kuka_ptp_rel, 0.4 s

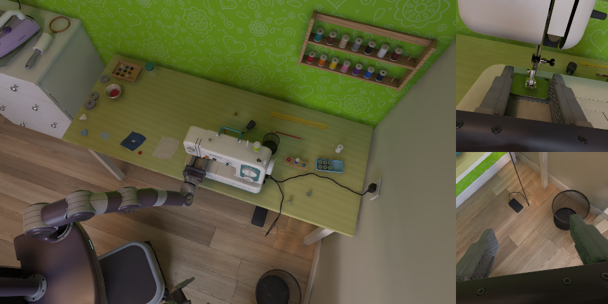R joints 24 4 38 119 131 29 22, 460 -272 202, 70 10 -71, 14 -99 0, 94. L joints -9 80 26 35 62 -68 147, 707 268 104, 70 71 -2, 71 -70 0, 48. Torso joints 675. Base. Camera 574 -309 1464, 17 36 -92, 90 -43 -1

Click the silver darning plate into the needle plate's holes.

R: PTP_REL {A1 0.07, A2 -0.06, A3 0.02, A4 0.08, A5 -0.03, A6 0.07, A7 -0.03}
L: PTP_REL {A1 -0.05, A2 -0.64, A3 0.21, A4 0.33, A5 0.07, A6 0.00, A7 -0.09}
L: GRIP(41.8)
